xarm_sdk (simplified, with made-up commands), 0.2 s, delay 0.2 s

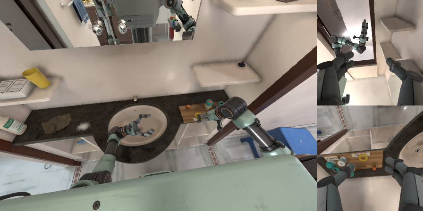R 399 -343 1016, 31 -2 -95, 5 100 0, 72, tips 0 -45 145, 12 43 146, -12 43 146. L 421 -1 1013, 0 -93 37, 99 6 16, 75, tips 0 46 146, 12 -45 147, -12 -45 147. Base. Camera 124 -14 1604, 57 -8 -82, -14 -99 0
right.set_servo_cartesian([399.4, -342.8, 1015.9, 179.9, 18.0, 177.0])
right.set_gripper_position(483)
right.move_thumb(0.0, -45.3, 145.0)
right.move_index(11.5, 43.4, 146.4)
right.move_middle(-11.5, 43.4, 146.4)
left.set_servo_cartesian([420.8, -0.8, 1012.8, 23.0, 66.2, -65.0])
left.set_gripper_position(502)
left.move_thumb(0.0, 46.2, 145.7)
left.move_index(11.5, -45.4, 146.7)
left.move_middle(-11.5, -45.4, 146.7)
base.move(0.0, 0.0, 0.0)

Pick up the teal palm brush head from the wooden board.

right.set_servo_cartesian([399.5, -341.7, 1016.2, 180.1, 18.0, 177.0])
right.set_gripper_position(485)
right.move_thumb(0.0, -45.4, 144.9)
right.move_index(11.5, 43.8, 146.4)
right.move_middle(-11.5, 43.8, 146.4)
left.set_servo_cartesian([421.2, 0.3, 1012.6, 22.8, 66.1, -65.1])
left.set_gripper_position(507)
left.move_thumb(0.0, 46.3, 145.6)
left.move_index(11.5, -45.8, 146.7)
left.move_middle(-11.5, -45.8, 146.7)
base.move(30.3, -96.5, 2.4)
